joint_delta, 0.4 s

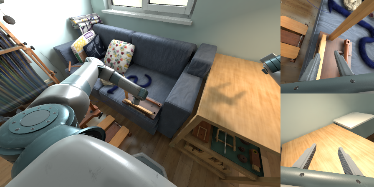R joints 73 32 -59 76 11 -74 -97, 933 -377 985, 82 -41 -39, -54 -78 -31, 70. L joints 74 45 -115 110 42 -89 14, 546 383 601, 24 52 -82, 87 27 42, 46. Torso joints 578. Base. Head 32 49. Camera 122 41 1300, 56 35 -75, 52 -85 0

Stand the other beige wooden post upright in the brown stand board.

L508420471403609465320500 B500500500 E499500
